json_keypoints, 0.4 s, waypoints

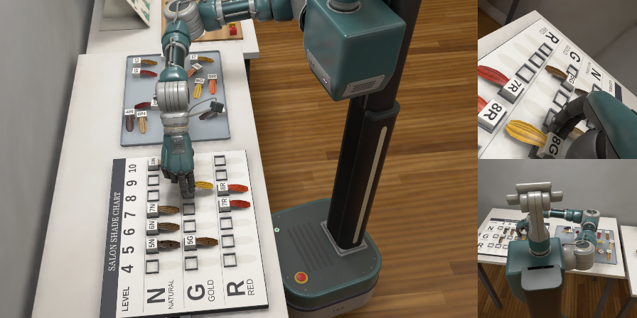R 495 113 57, -1 0 -100, 25 97 -1, 23, tips 15 27 124, 24 65 125, 6 65 125, -10 42 56, -22 41 51. Base. Camera 669 978 1070, -23 -65 -73, -94 34 0
{"arm": {"points": [495.6, 113.6, 177.0, 489.6, 92.1, 57.1, 500.3, 134.1, 56.9], "thumb": [14.7, 26.7, 123.7], "index": [24.0, 64.8, 125.4], "middle": [6.4, 65.3, 124.9], "ring": [-9.9, 42.2, 56.1], "little": [-21.7, 41.3, 50.8]}, "base": [0.0, 0.0, 0.000]}

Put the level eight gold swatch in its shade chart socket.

{"arm": {"points": [497.0, 111.0, 166.5, 491.4, 99.5, 46.3, 498.7, 127.3, 46.7], "thumb": [15.9, 39.4, 120.3], "index": [22.9, 57.2, 123.3], "middle": [6.1, 59.4, 122.9], "ring": [-10.4, 41.7, 56.7], "little": [-21.4, 41.3, 50.8]}, "base": [-0.2, -0.1, 0.000]}
